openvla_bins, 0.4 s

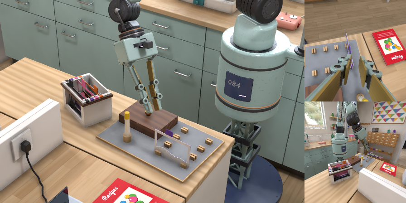R 1 12 1748, 28 96 7, -84 28 -47, 22. Base. Camera 1210, 2 -82 -57

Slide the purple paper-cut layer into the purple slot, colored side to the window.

153 143 110 132 85 99 32 128 128 128
